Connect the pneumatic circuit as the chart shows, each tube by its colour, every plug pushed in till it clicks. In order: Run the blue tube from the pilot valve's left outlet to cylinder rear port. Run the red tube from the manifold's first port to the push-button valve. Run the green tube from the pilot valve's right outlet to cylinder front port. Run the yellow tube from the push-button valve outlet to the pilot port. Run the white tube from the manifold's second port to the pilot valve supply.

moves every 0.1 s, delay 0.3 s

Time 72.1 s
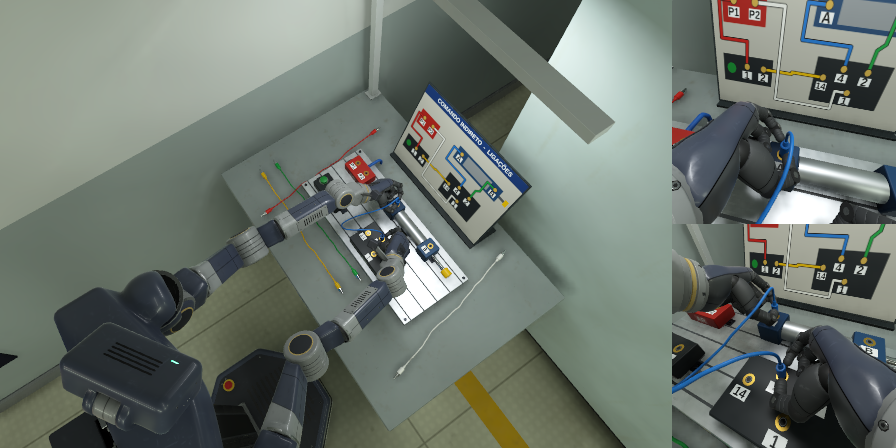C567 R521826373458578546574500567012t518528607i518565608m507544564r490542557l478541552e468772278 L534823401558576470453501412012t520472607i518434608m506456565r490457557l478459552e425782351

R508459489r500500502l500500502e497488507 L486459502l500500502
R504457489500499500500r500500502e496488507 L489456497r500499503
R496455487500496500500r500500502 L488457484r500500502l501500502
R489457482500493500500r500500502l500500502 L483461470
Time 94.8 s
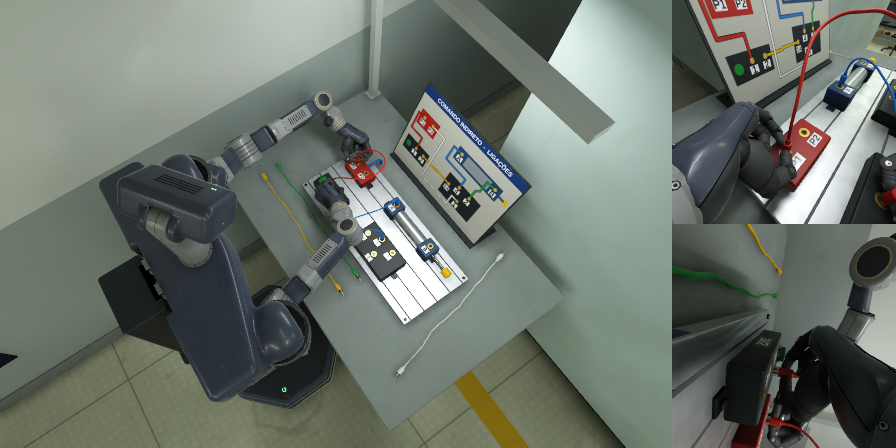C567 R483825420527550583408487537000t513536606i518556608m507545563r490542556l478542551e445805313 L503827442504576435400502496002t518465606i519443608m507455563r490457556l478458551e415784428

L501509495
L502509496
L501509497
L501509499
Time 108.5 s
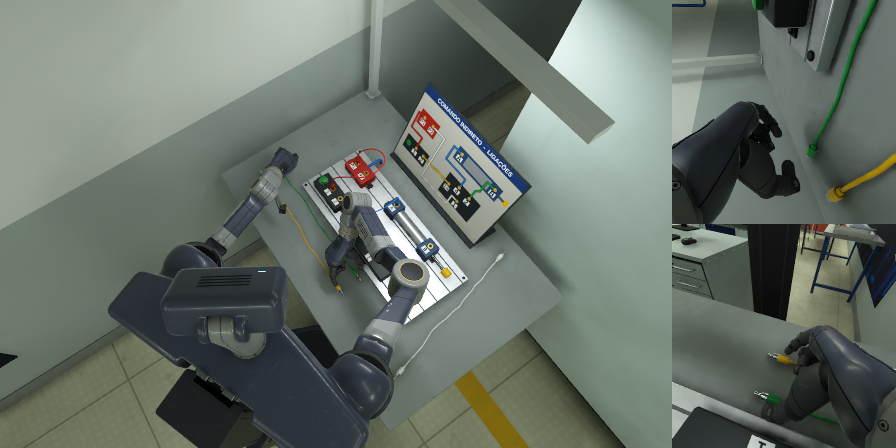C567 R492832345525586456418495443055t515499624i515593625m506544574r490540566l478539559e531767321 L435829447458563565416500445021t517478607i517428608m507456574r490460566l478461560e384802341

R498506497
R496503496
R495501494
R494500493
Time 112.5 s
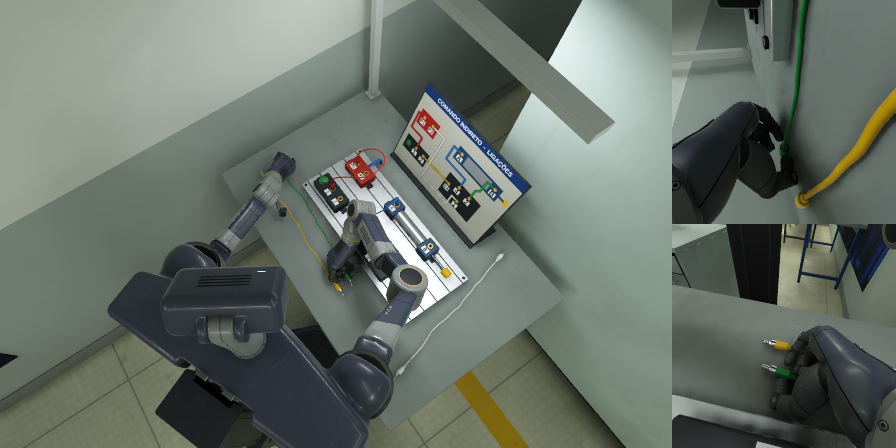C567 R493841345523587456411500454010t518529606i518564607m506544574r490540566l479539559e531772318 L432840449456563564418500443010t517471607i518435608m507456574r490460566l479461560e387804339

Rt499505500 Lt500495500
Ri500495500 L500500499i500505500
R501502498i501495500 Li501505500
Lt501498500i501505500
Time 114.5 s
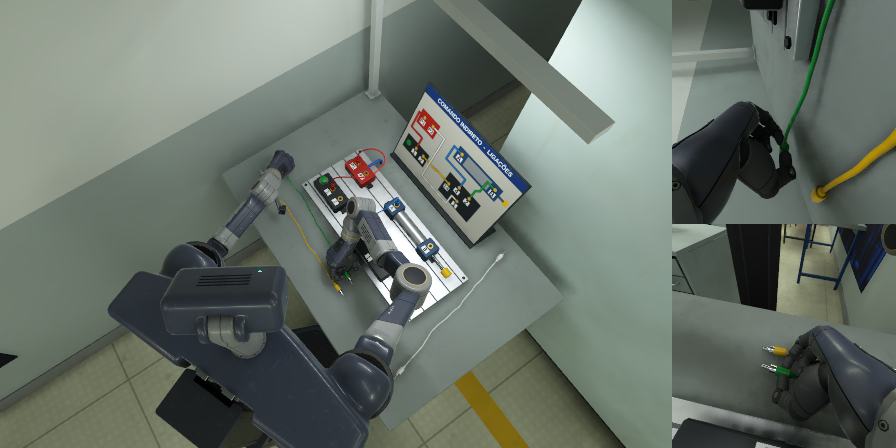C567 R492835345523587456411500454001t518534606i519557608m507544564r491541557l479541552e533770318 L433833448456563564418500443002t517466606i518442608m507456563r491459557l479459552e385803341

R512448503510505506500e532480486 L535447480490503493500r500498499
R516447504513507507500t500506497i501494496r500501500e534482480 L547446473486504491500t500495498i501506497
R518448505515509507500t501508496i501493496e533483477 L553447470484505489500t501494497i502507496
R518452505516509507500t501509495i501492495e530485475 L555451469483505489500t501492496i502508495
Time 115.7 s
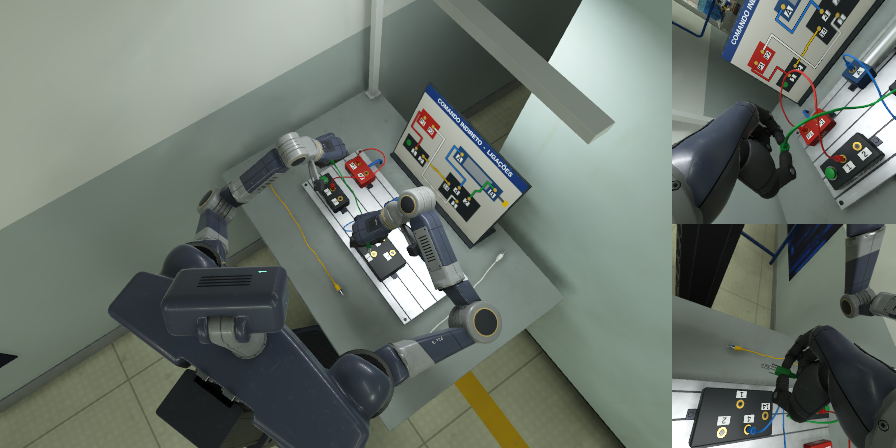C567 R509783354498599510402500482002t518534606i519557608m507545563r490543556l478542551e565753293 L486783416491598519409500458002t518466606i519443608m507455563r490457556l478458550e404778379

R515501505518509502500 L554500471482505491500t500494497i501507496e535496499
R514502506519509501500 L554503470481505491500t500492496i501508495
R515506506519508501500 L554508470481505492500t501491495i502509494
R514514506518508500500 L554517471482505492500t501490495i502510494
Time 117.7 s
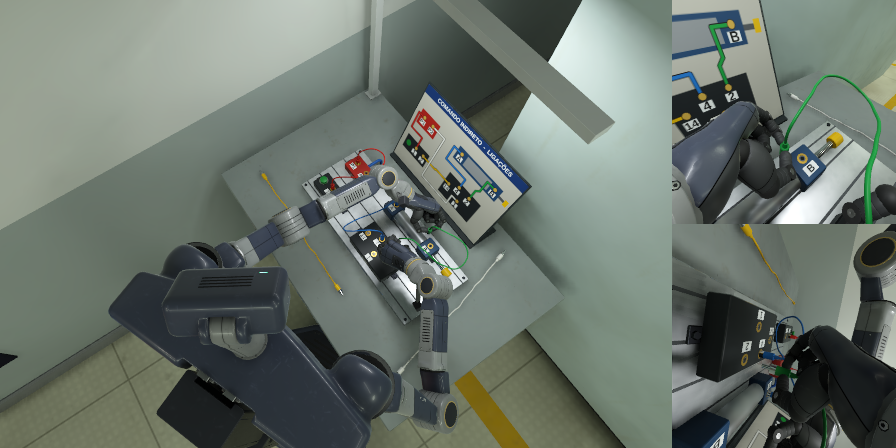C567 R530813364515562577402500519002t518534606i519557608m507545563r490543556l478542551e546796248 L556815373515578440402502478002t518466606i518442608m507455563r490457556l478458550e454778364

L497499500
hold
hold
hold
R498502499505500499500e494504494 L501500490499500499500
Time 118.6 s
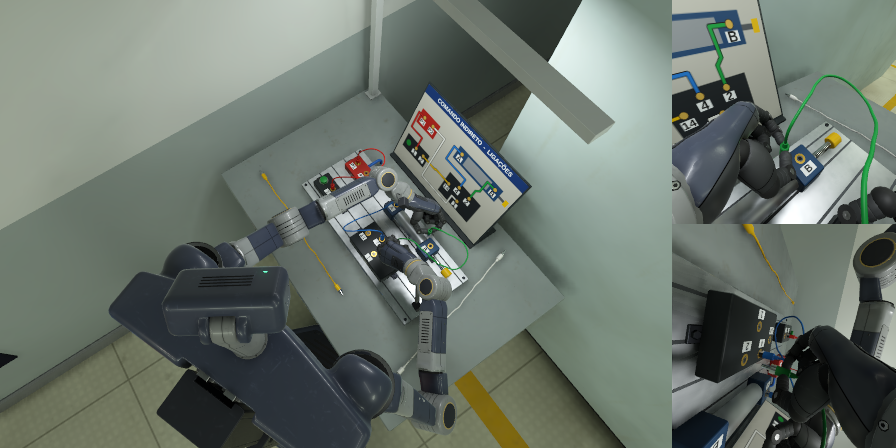C567 R529814364515558580402500519002t518534606i519557608m507545563r490543556l478542551e545796247 L556816371516577439402502478002t518466606i518442608m507455563r490457556l478458550e453779364

R498509500 L500503497
R499508500 L499503500
R499506499 L499504500
R498504499 L498505499
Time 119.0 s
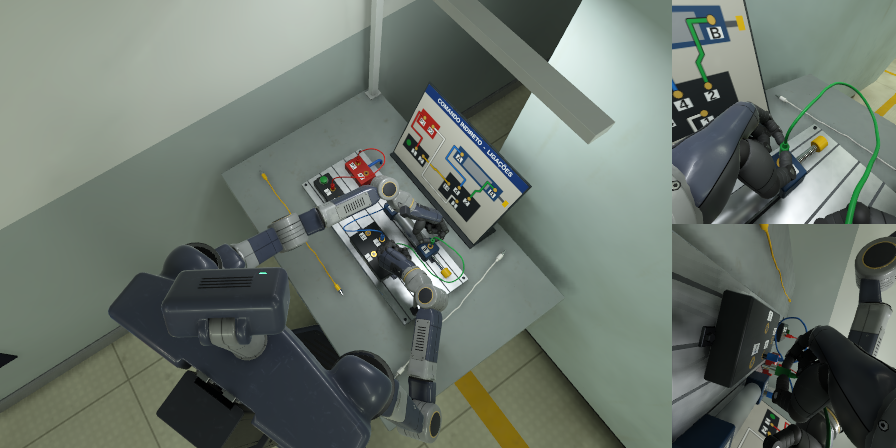C567 R529817364516550585402499519002t518534606i519557608m507545563r490543556l478542551e536801243 L558817365517575436403503478002t518466606i518442608m507455563r490457556l478458550e453782361

R498504499 L498504499
R499505499 L498505499
R499505500 L499504499
R499503500 L499503500
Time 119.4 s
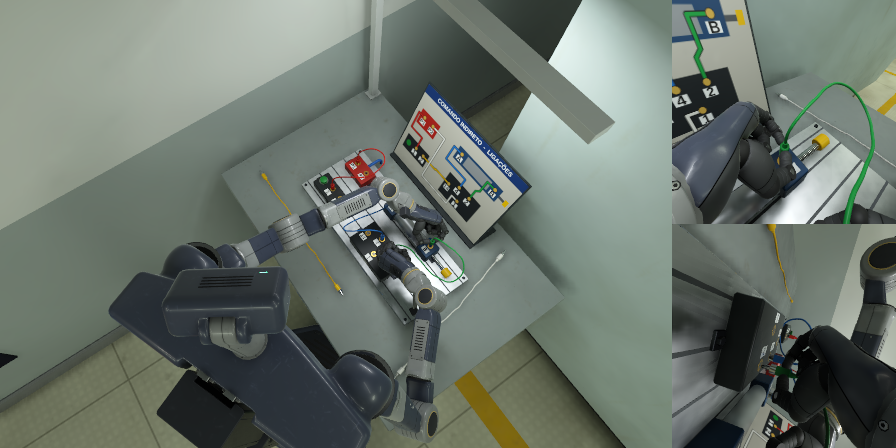C567 R529820364516550585402499519002t518534606i519557608m507545563r490543556l478542551e535802243 L558819365517575436403503478002t518466606i518442608m507455563r490457556l478458550e453782361

Ri501494497 Lt499495498i501506497
Rt502507497i501493497 Lt499494497i501507496
Rt502508496i501492496 Lt500492496i502508495
Rt502509496i502491495 Lt500491496i502509495
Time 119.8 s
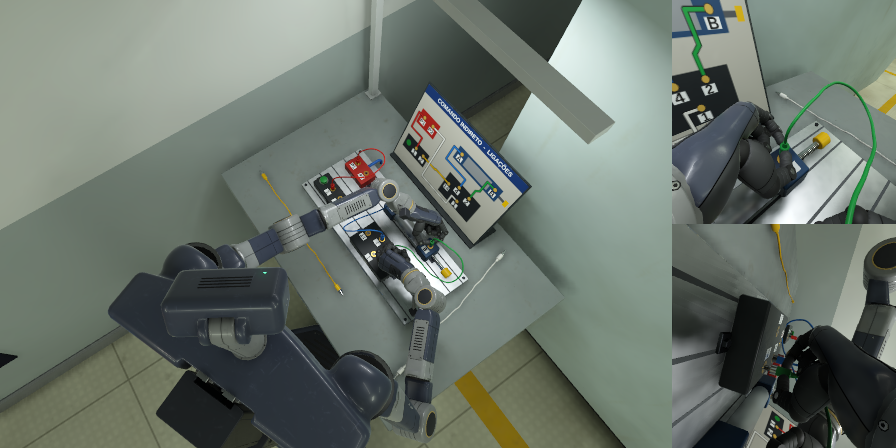C567 R529821364516550585402499519002t517535606i519557607m507545563r490543556l478542551e534802243 L558820365517575436403503478002t518466606i518442607m507455563r490457556l478458550e453782360

Rt502510495i502490494 Lt500490495i502510494
Rt502511494i502489493 Lt500489494i502511493
hold
Ri502489494
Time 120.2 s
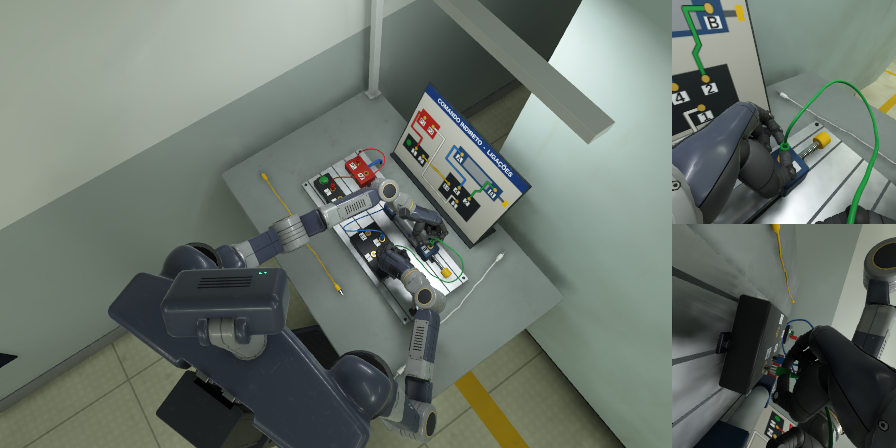C567 R529821364516550585402498519001t517535606i519557607m507545563r490543556l478542551e534802243 L558820365517575436403503478002t518466606i519443607m507455563r490457556l478458550e454782360

L499500499t500489495
Rt502512494i502488493 Li500512493
R500501499t503518490i504483489 Lt501482490i501517488l500500501
R500502499t503519489i502481487 L499501500t502481489i502519487
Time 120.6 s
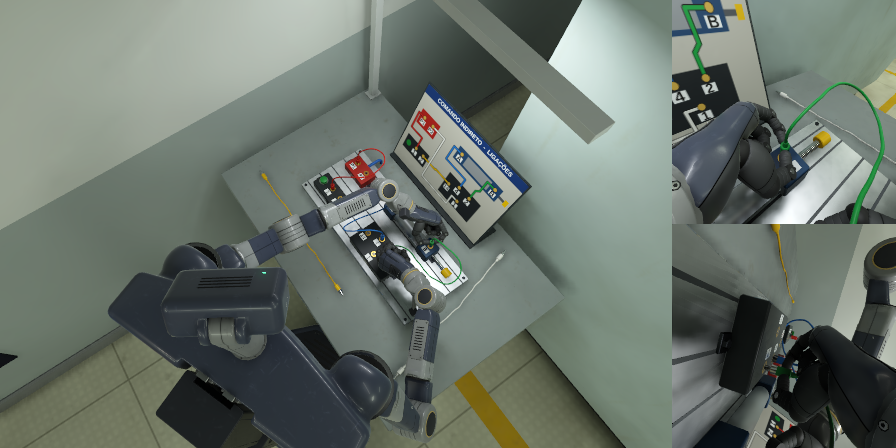C567 R529821364516550585402499519001t517535605i518557607m507545563r490543556l478542551e534802243 L558820365517575436403503478002t518466606i521443607m507455563r490457556l478458550e453782360

R502503499t503521488i500480486 L499503500t503479487i505520486
Ri503480486 Lt502479487
R500504500 L498505499i504520486
R500507500 L497508499
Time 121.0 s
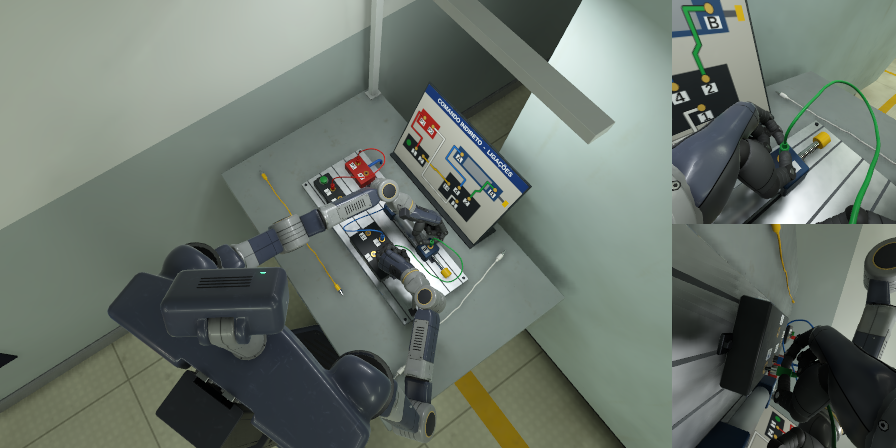C567 R529822364516550585402499519001t516536605i519557608m507545563r490543556l478542551e534802243 L558820365517575436403503478002t518466606i519443607m507455563r490457556l478458551e453782360

R500509500 L497510499
R500509500 L497511498500500501500
R501510500 L497513498
R501511501 L498514499
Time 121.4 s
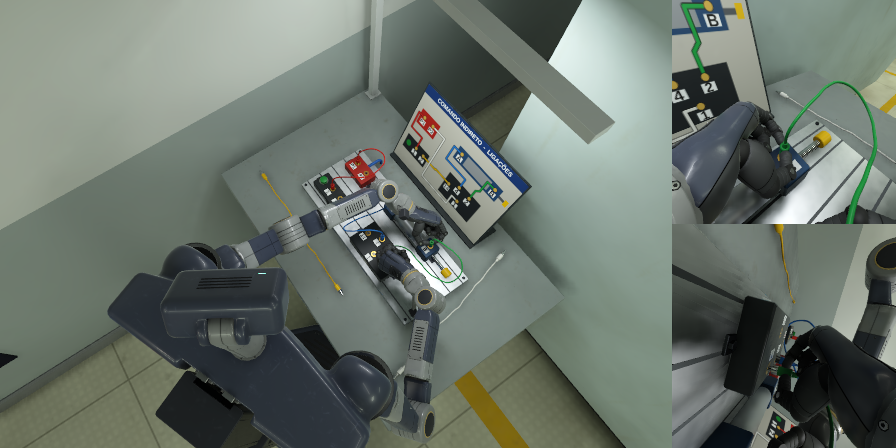C567 R529823364516549586402498519000t515536605i519557608m507545563r490543556l478542551e533802243 L558821365518575436403504478002t518466607i519443607m507455563r490457556l478458551e454782360

R501512501 L498514499
R500511500 L498513498
R500505500 L498509498
R500501500 L498502499
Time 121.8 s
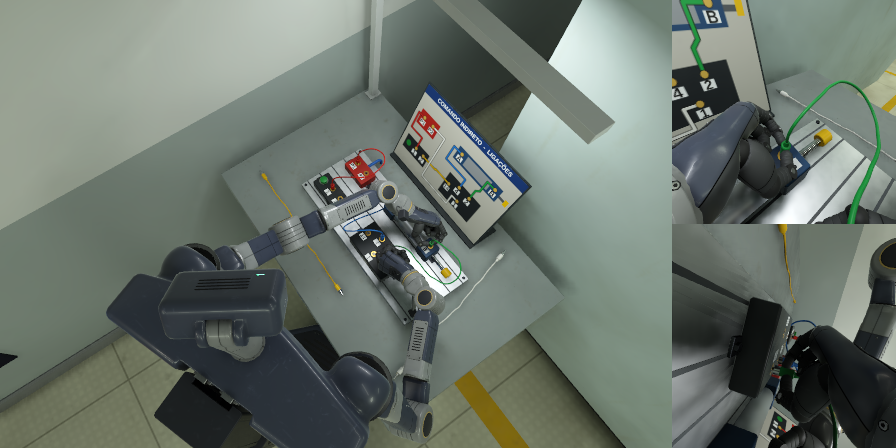C567 R529825364516549586402498519000t513536605i519557608m507545563r490543556l478542551e533803243 L558823365518575436403504478002t519466606i519443607m507455563r490457556l478458551e454782359

R500500500 L498500499
hold
L498500499
hold
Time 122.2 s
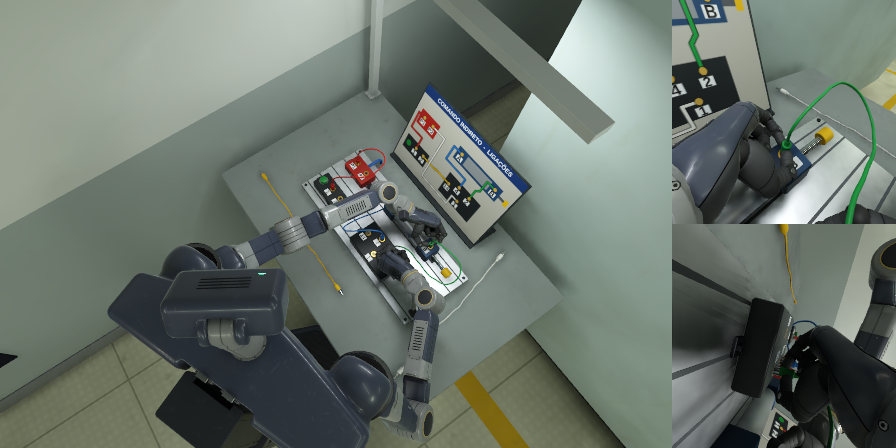C567 R529825364515550585402498519000t514536605i519557608m507545563r490543556l478542551e533803243 L558824365517575436403503478002t519466607i519443607m507455563r490457556l478458551e454782359

Rt505518489i504481487 Lt500480488i504518488
R500500499t502508496i501491495 Lt500491495i502509495
R499499499t500499500i500500501 L498499500t500501500i501500500
Rt500498500i500502500 Lt500502500i499498500
Rt500497500i500503500 Lt500504501i499497500
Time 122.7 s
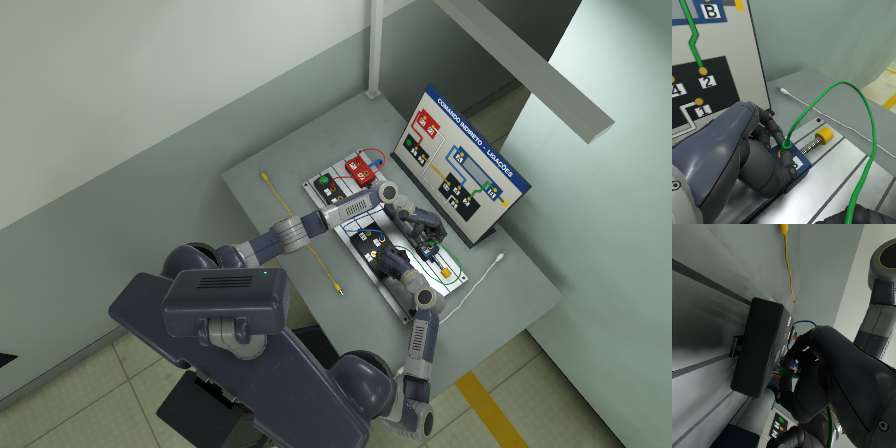C567 R529825364515550585402498519000t514536605i518557608m507545563r490543556l478542551e532803243 L558824365517575436403503478002t519466607i519443607m507455563r490457556l478458551e454782359

R499499500t500496500i500504499 Lt500504500i499496500
Rt501490500i499510499m500499504r500499502l500499501 L499498500t499509500i499490500m500501504r500501502l500501501
R498495496t502490500i499512499m500498507r500499504l500499503 L498494503t499509499i499488500m500501506r500502506l501502505
R498489491t502492501m500498507r500497505l501497504e502497493 L497488507t499506500i499491500m500500506r500501504l500501503e499494507
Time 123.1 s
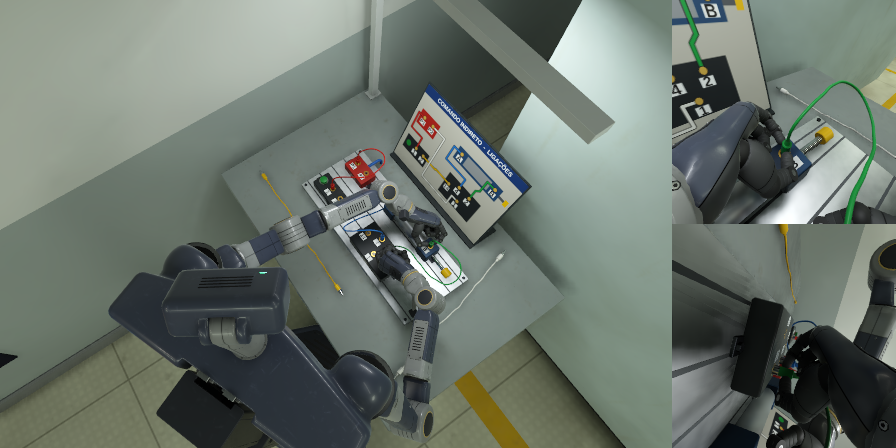C567 R529825364516550585402499519005t514533605i518560609m507545563r490543556l478542551e532803243 L558824365517575436403503478006t519469607i518440608m507455563r490457556l478458551e454782359

R497480487m500500506r500499506l501499505e504495489 L495479511i499496500m499500506r500503504l501501505e498491511
R496470483t501499501i499501500m500501504e505494487 L494469515t499501500m499500505r500502504l501501504
R496462485m500501503r500501503l500500503e510492491 L493461514m500500504
R496457489499500500500r500500502e518489498 L493456510501500500500r500500502
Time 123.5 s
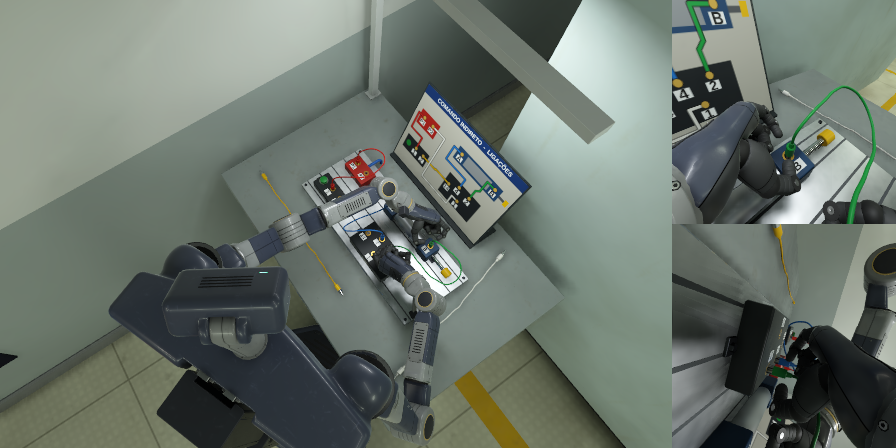C567 R529821361516550585402499519020t516522606i517572607m507543570r490540561l479539555e533802241 L557820367517575436403503478021t518478607i517428608m507456569r490458561l478460555e453781361

R495455493495498500500l500500502e531483508 L484454509504499501500r500499502l500500501
R492454495491495501500m500500501r500499501e543475519 L472454512508498502500
R487457495487492502500e550465529 L457459517513497504500
R484462494483491502500 L445464521516496506500
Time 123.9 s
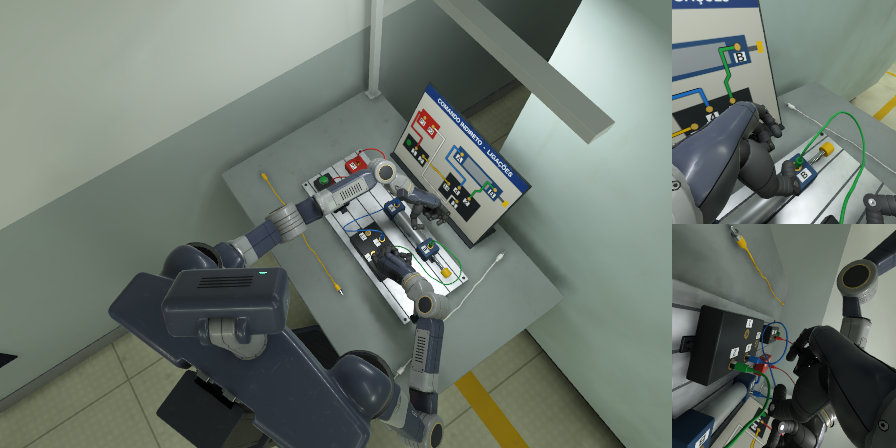C567 R527804356516551584402499519022t516522607i517573607m506544574r490541565l478539558e537799237 L555803373517576438403503477021t517479606i517428608m506456574r490460565l479461559e452777366

R482472494480490501500 L438474523518495507500
R482483494479490500500 L436485524519495507500
R482491494479490499500 L436494524519496507500e459505507
R482495494480489498500 L437498524518496508500e459504505
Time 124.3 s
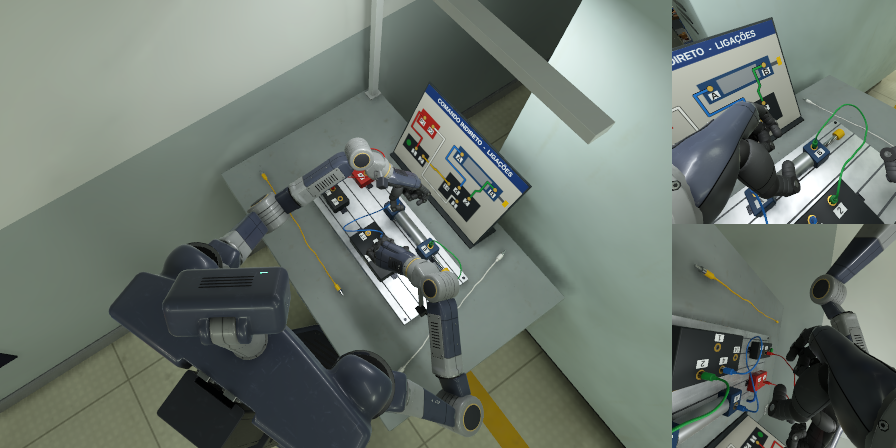C567 R522788353504569572400499507022t516522607i517573607m506544574r490540566l478539560e557785247 L536787383515589456404503472022t517479606i517428608m506456574r490460566l479461559e439777374

R482497493480489498500 L438499524518495509500e461504501
R482498493480490497500 L438500524518495509500e463504498
R482499494480490496500 L438501524518496509500e463505495
R482500494479490495500 L438501524518496510500e463505493
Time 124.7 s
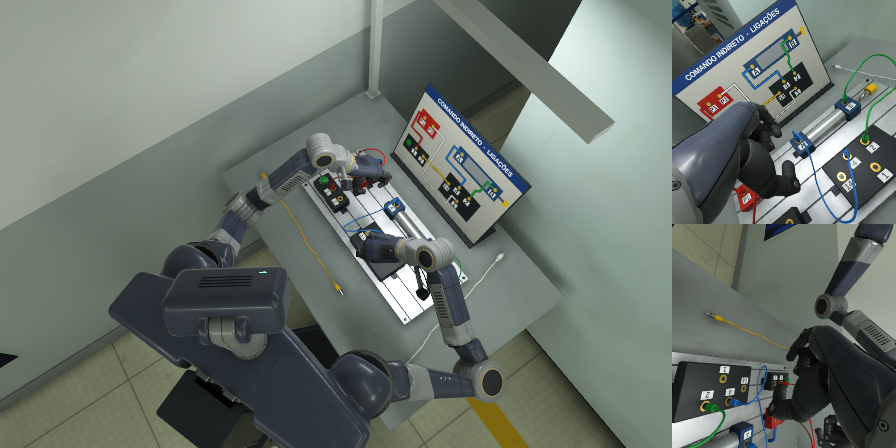C567 R513785350495588547400499491022t516522607i517573607m506544574r490540566l478539560e568769265 L509785395509598484406503465022t517479606i517428608m506456574r490460566l479461559e421780378

R481505493480489494500 L438505524518495511500e463507488
R481513493481489493500 L438511524518495510500e463512480
R481521493481490493500 L439519524517495510500e464518472
R481528493481490492500 L439526524517495511500
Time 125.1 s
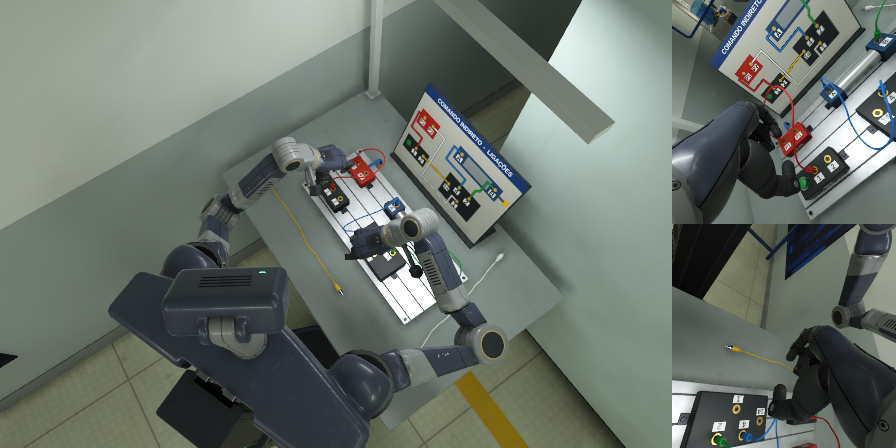C567 R506785347495598517403499476022t516522607i517573607m506544574r490540566l478539560e569758282 L482785408497599512409502459022t517479606i517428608m506456574r490460566l479461559e404782376

R481534493481490491500 L440533524517495511500
R481538493481489490500e468506536 L440538524517495511500
R481541493483489490500e464508534 L441540524517495512500
R481542493484490490500e461512530 L443542523516495512500
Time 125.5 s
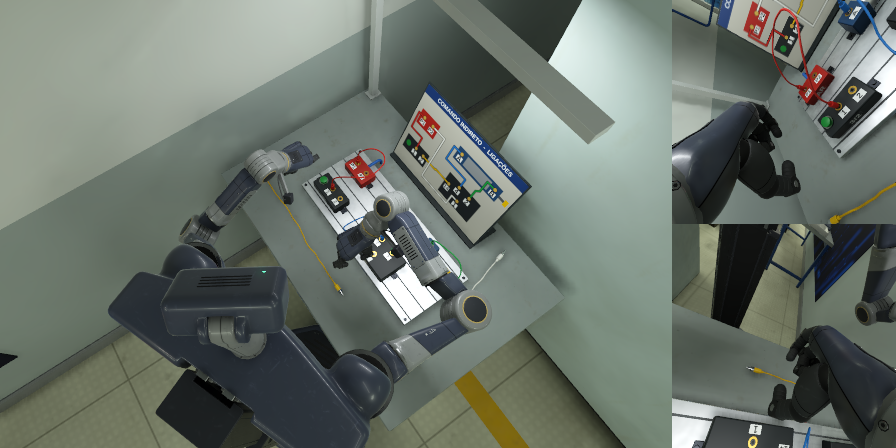C567 R498795343505599487408500460022t516522607i517573607m506544574r490540566l478539560e561755299 L455794421481591537412501452022t517479606i517428608m506456574r490460566l479461559e388790364

R485541493487492491500e463515523 L453542518513496509500
R489540494491494493500e469515515 L467540513510498507500
R494535496495497496500e478513508 L482535507506499505500
R498530498e486512503 L493530502
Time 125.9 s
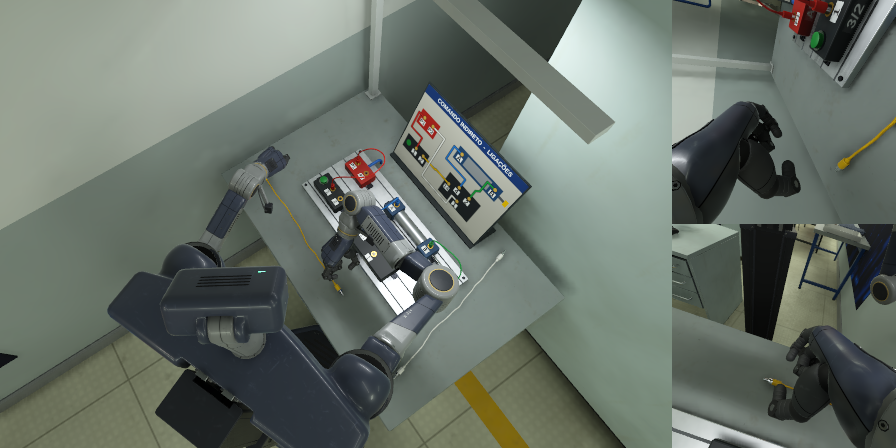C567 R490813340523590463415500447022t516522607i517573607m506544574r490540566l478539560e546759314 L429812433464576555416500446022t517479606i517428608m506456574r490460566l479461559e382802339

R500522499e493509500 L499522499
R501515499e496506500 L500515498
R500508499 L500508498
hold
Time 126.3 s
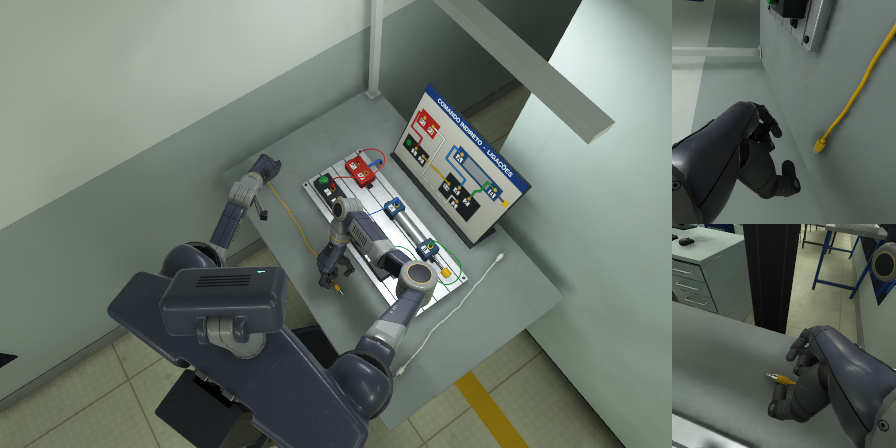C567 R488828339529586458418500443022t516522607i517573607m506544574r490540566l478539560e536765319 L422826437460569560417499445022t517479606i517428608m506456574r490460566l479461559e387807327

hold
hold
hold
hold
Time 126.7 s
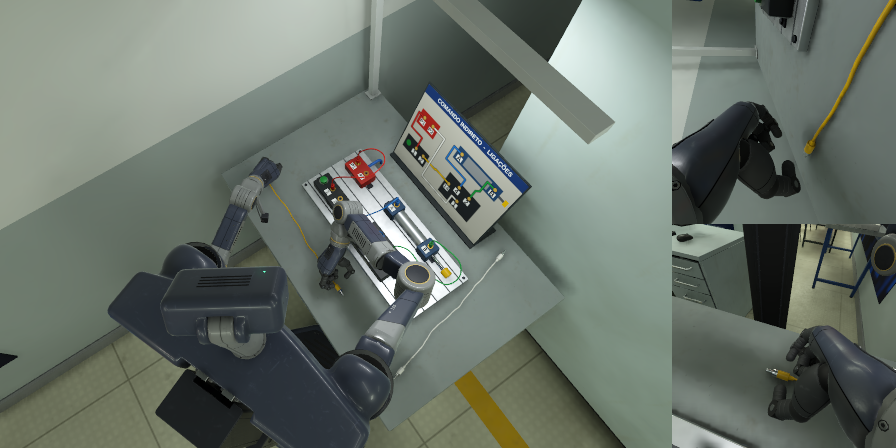C567 R488831339529586458418500443022t516522607i517573607m506544574r490540566l478539560e535767319 L422829437460569560417500445022t517479606i517428608m506456574r490460566l479461559e388808325

R501499498
R502499498 L501499498
L502499498
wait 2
R497505497500499500500t500502500i500499500 L498504500t500498500i500502500
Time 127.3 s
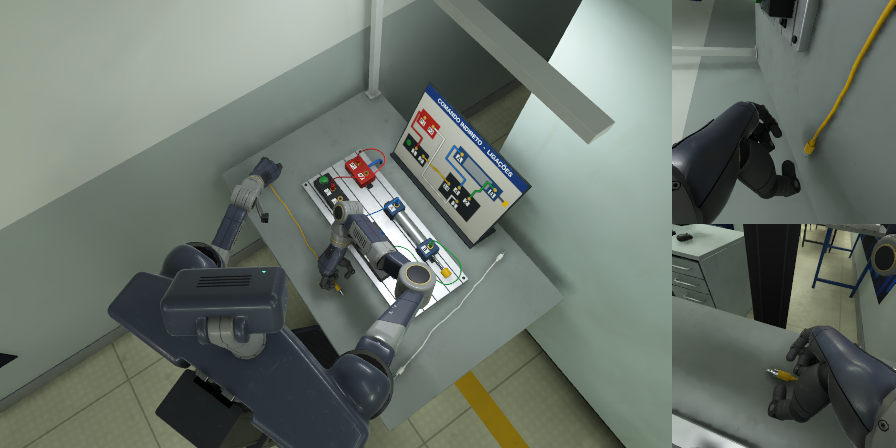C567 R488831339529586459417500444022t516522607i517573607m506544574r490540566l478539560e535767319 L422829437460570560417499445022t517479606i517428608m506456574r490460566l479461559e388808325

R494511494t501505500i501495500 L497510501t501495500i501505500
R493515493 L497514502
R494515495i501495500 L497515502i500505500
R496515496i500496500 L499515501t500498500i500503500
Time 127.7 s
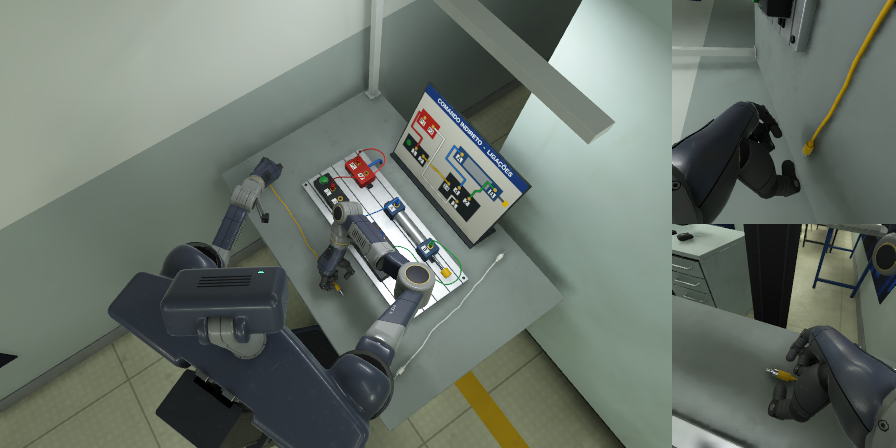C567 R487832338529586459418500443020t517523607i517572607m506544574r490540566l478539560e535767319 L422831437460570560417499445020t517478607i517429608m506456574r490460566l479461559e389808325

R498514497t500501500 L500514499t500498500
R500510498t500502500 L500510498
R500506499t500502499i501497499m500500499 L500505498t500499499i501503499m500500499r500500499
R500503499t500501500i500500501m499500500 L500502498t500499500i500501500m499500500r500501500
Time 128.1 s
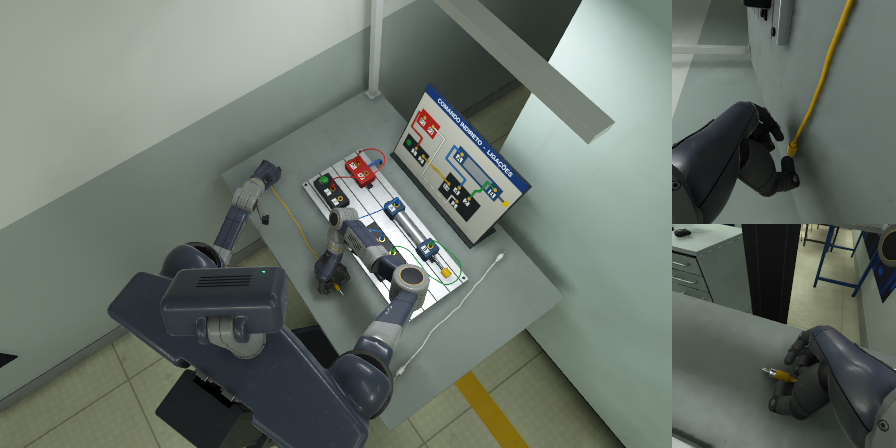C567 R485839337529586459418500443013t517527607i518566607m506544574r490540566l478539560e532771318 L421838438460570560417500445013t517473607i517435608m506456574r490460566l479461559e389808324

Ri500501500 Lt500498499i500502499r500500499
L500500499t500500501i499499500m500500501r500500501
hold
Ri499501501m501500500
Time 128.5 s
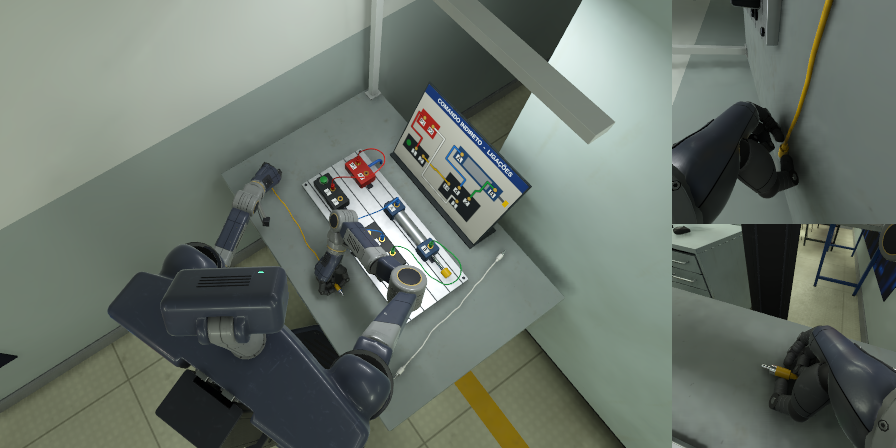C567 R485841337529586459418500443010t518529606i518564607m506544574r490540566l478539560e531772318 L421840438460569560417500445010t517471606i518436607m506456574r490460566l479461559e390809323

Rt499504500i500497501 Lt500496501i500503501
Rt499505500i500496500 Li500504500
Ri501495500 Lt501496500i501505500
Ri501495500 Li501505500
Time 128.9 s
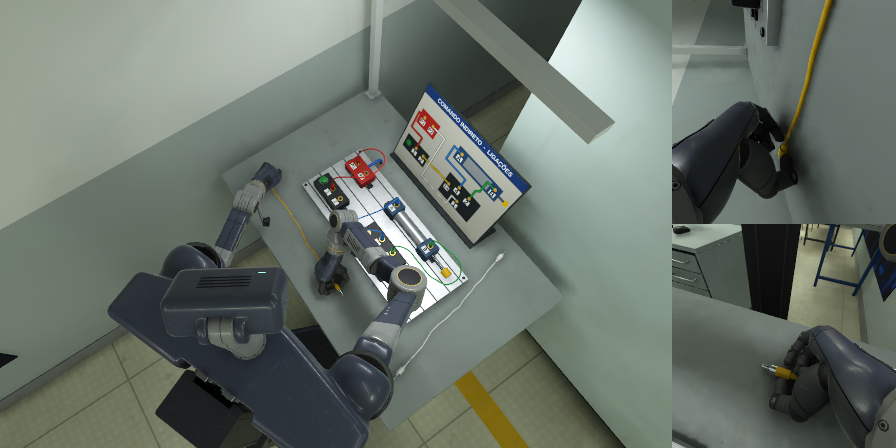C567 R485841337529586459418500443010t518529606i518565607m506544574r490540566l478539560e531772318 L421840438460570560417500445010t517471606i518436607m506456574r490460566l479461559e390809323

Ri501496500 Lt501498500i501505501
Ri499500500 Lt500499500i500505500
Rt500501499i500497499m500500499 Lt500499498i500502498m500500499r500500499
Rt500505498i501494498m500500497r500500497l501500498 Lt501496497i501504497m500500497r500500497l500500498
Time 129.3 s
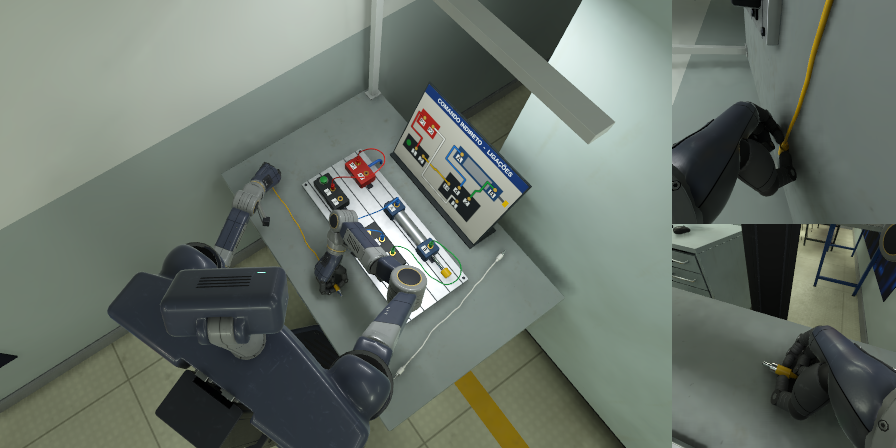C567 R485841337529586459418500443003t518533606i519559608m507544574r490540566l478539560e531772318 L421840438460570560417500445003t517467607i518441608m506456574r490460566l479461559e390809323

Rt501507496i502491496 Lt501493496i501506496l501500497
R501501499t500508497m500500497r500500497l501500497 Lm500500497r500500497
Ri501492496m500500497r500500497 Lt501492497i501508497m500500497r500500497l501499497
Rm500500497l500500498 Lm500500497r500500497
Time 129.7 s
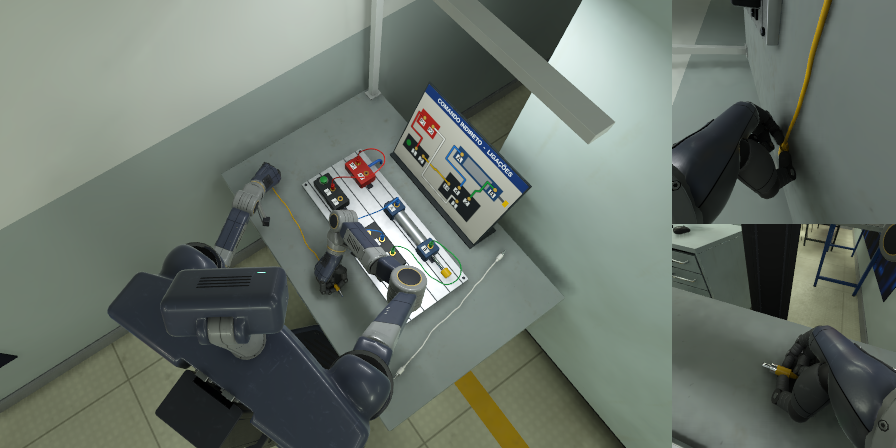C567 R485841337529586459418500443002t518534605i519557607m507544572r490540564l479539558e531772318 L421840438460570560417500445002t517466606i519442607m506456572r490460564l478461558e390809323

Rt501508497m500500497r500500497l500500498 Lm500500497r500500497l500500498
Lt501492496m500500497r500500497l500500498
R500500499t501509496i502491496m500500497r500501497l500501498 L500500499t501490495i502509495m500500497l500500498
R500496499t501511495i502489495m500500497l500501498 L500495499t501488494i502511494m500500497r500499498l500499498e496498502
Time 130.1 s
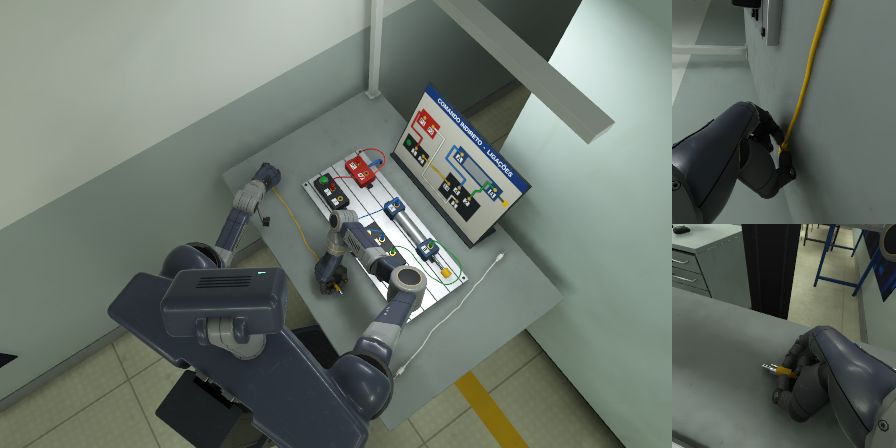C567 R485841337529586459418500443001t517535605i519557607m507544568r490540561l479540556e531772318 L421840438460570560417500445002t517466606i518442608m506456569r490460561l479460555e390809323

R500489500i502489494m500500497r500501498l500501498 L500488498m500500497r500499498e495498502
R500478500t501508497i501492496m500501498l500501498e507488503 L500477497t501489495m500499498l500499499e494497504
R499469500t501505498i501495497m500501498r500501499e509485503 L501468497t501493497i501507497m500499498r499499499l500499499
R500461500501500501500e513483501 L502460497500499499500t501494497i501506497l500499499
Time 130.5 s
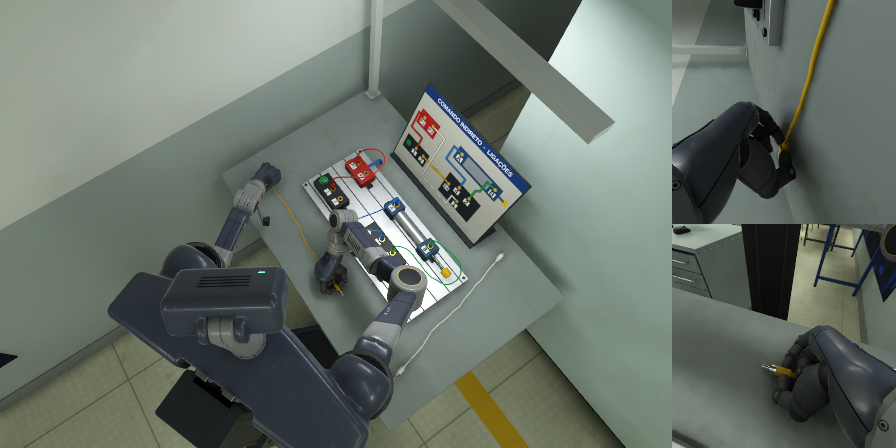C567 R485840337529586459418500443000t517535606i519557608m507544565r490541558l479541553e531772318 L421839438460570560417499445002t517466606i518442608m506456565r490460558l479460552e390809324

R502455501502502502500r499501499e517482499 L504454497499497498500r500499499
R505450504504505503500i501494497r499501499e521480496 L509450496496493497500r500498499
R507448507506507504500r499501499e523481493 L514447494493489495500
R509448510509510506500e527479489 L518446492491486492500
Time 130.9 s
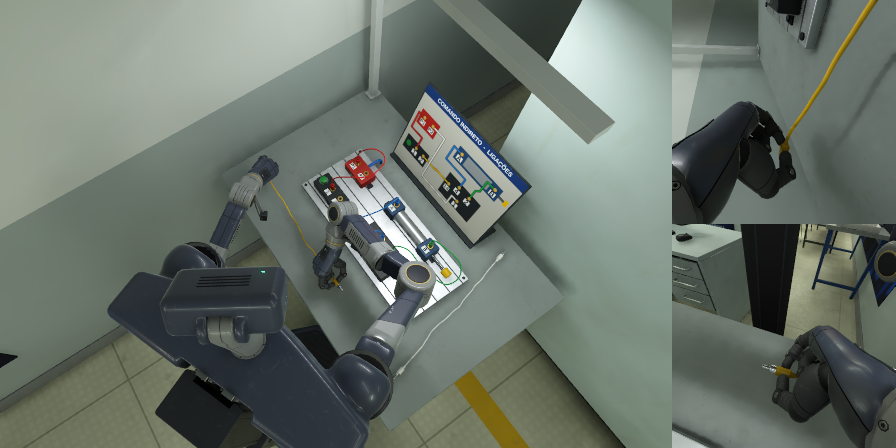C567 R485826338528587460418500443002t517535606i519557608m507545563r490542557l478541551e535766319 L422825437460570559417500444002t517466606i518443608m506455562r490459557l478458551e387807326

R510449511511511507500t501506497i501493496r500501500e527481486 L520448491490484490500
R510452511511512506500t501505498i501495497e524481486 L521452491491483489500t500493496i501507496
R510457511511512506500t501506497i501493496e521483486 L520456490492483488500t501491496i502508496
R510464511512512505500t501505498i501495497 L519464490492483488500t501493497i502507496
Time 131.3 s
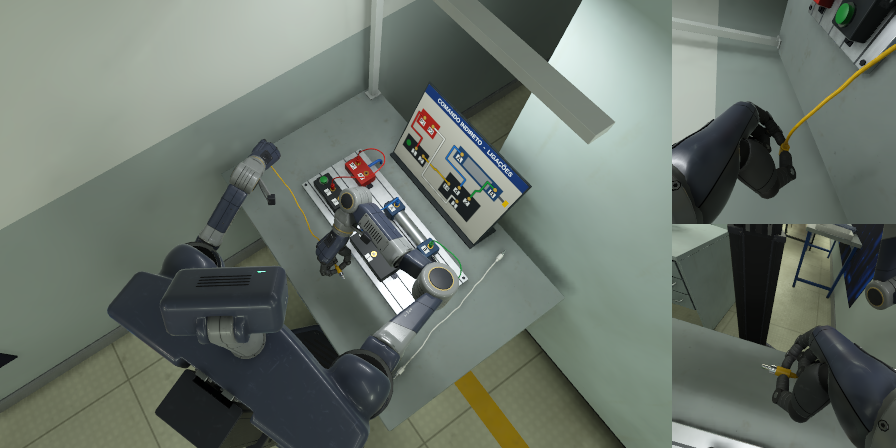C567 R487804342517593468411500454002t517534606i519557608m507545562r489542556l478541551e546757315 L428802434458580543428500430002t518466606i518443608m506455562r490457556l478458551e383801344

R509472510512512504500 L519473490492483487500
R509482511512511504500 L519484490493483487500t500494498i500506497
R510491511513511504500 L518492490494483487500
R510497511513512503500 L518497490496483487500t500494497
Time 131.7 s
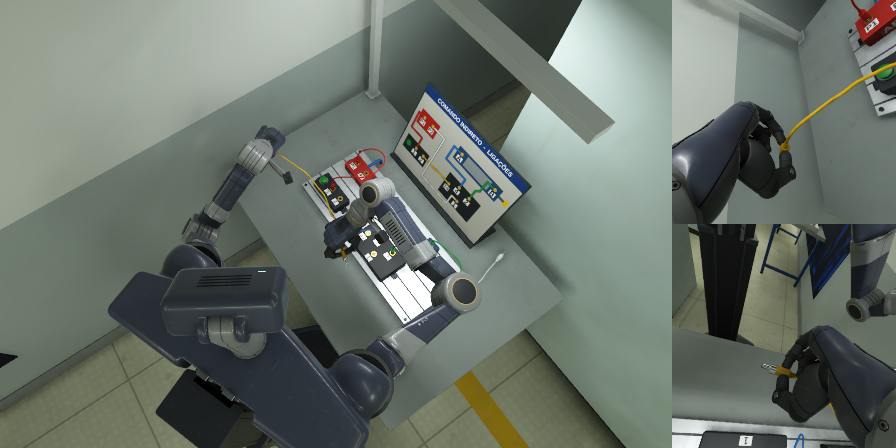C567 R491786348506598483405500470002t518534606i519557608m507545562r490543556l478542551e556750308 L437786429465591522448501415002t518466606i519443608m506455562r490457556l478458551e389790365

R509499510513512502500 L518499490497483486500
R508500510514511502500e512505480 L518499489497483486500e515502502
R508500511514511501500 L518499489498483486500e514503500
R508500511513512501500 L518499489499484486500
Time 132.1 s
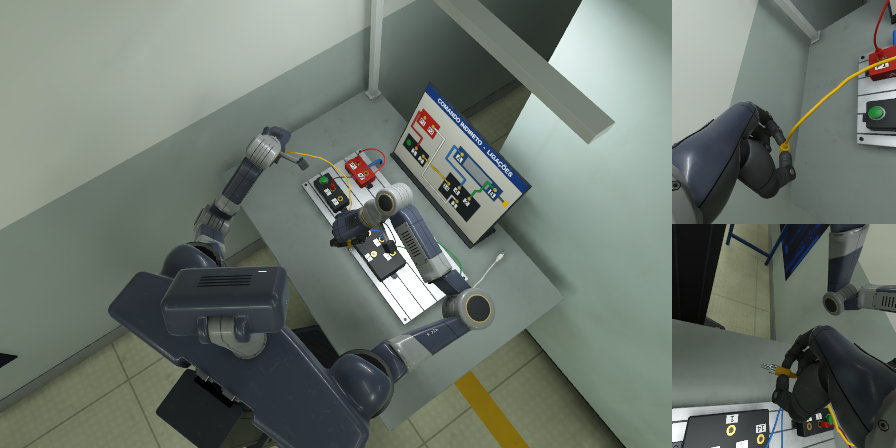C567 R496783354500600502401500488002t518534606i519557608m507545562r490543556l478542551e562751300 L445783425480598507472501404002t517466607i518443608m506455562r490457556l478458551e398787371

R507500511513512500500 L518500488500484485500
R507500511514512499500 L518500488501483485500
R508501511514511499500i501494497 L518500488502483486500
R508501511513511499500 L518499488503483486500
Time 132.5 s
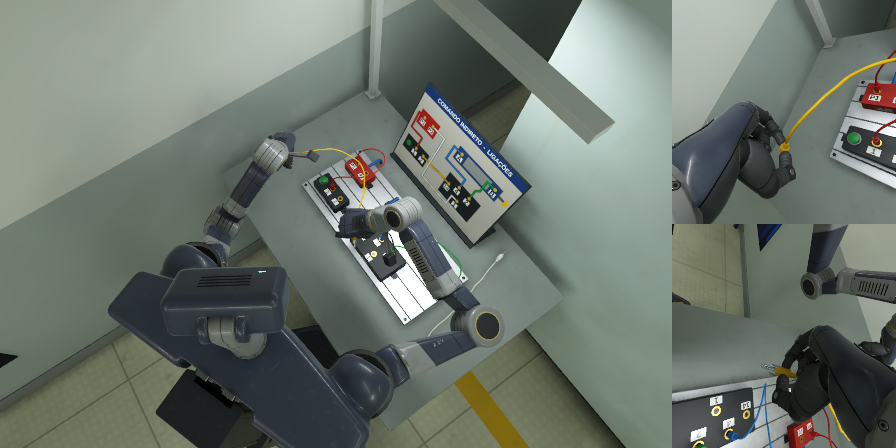C567 R499783360501598522400500505002t518534606i519557608m507545562r490543556l478542551e566753291 L454783420501600501497501400002t517466607i518443608m506455562r490457556l478458551e405789370

R507500511513512498500 L518499488504483486500
R506500512513512497500e504501490 L518500487505484487500
R506501512513512496500 L518501487506484487500
R506502512513511495500 L518506487506483487500
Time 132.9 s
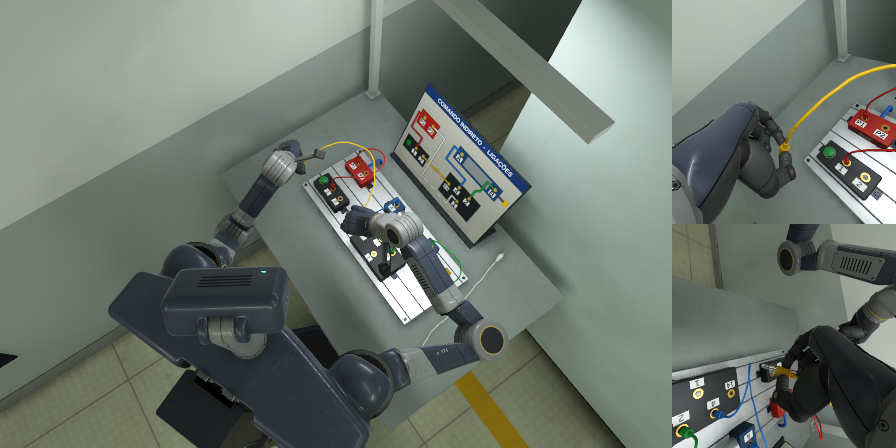C567 R503783366509591540403500523002t518534606i519557608m507545562r490543556l478542551e568756284 L463783415522597507523502403002t517466607i518443608m506455562r490457556l478458551e411793366

R507505512513511495500t501506497 L518512487507483487500
R507513512513512495500t501505498 L519520487508483488500e503516474
R506521512513512494500 L519527486509484489500e501516470
R505528512512511494500t501507497i501493496 L519534486509484489500e500517467
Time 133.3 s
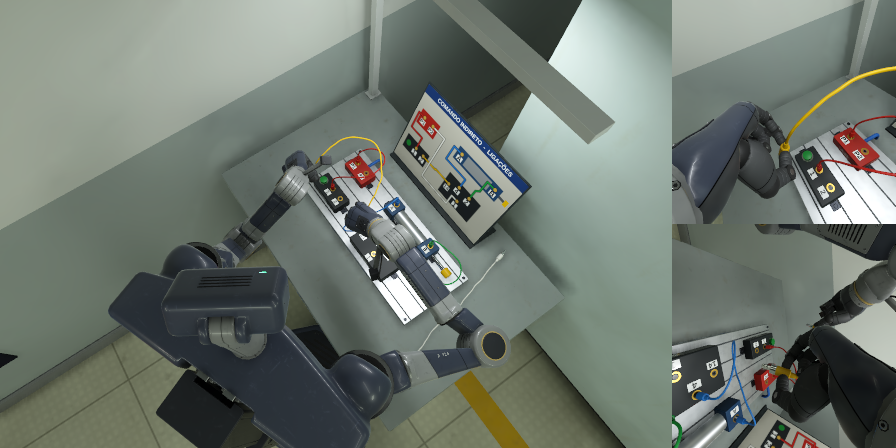C567 R507784372523581553408500540002t518534606i519557608m507545562r490543556l478542551e569757281 L471785410537590522548502412002t517466607i518443608m506455562r490457556l478458551e417798360

R505533512511510494500t501508496i502492495 L518537487509485490500e499515469
R504536509509509494500t501510496i502491495 L514538490508488492500e497511474
R502536506506506496500t501511495i502490494 L510537493506492495500e496508478
R500533503503503498500t501512494i501488493 L505533496503496497500e495505482
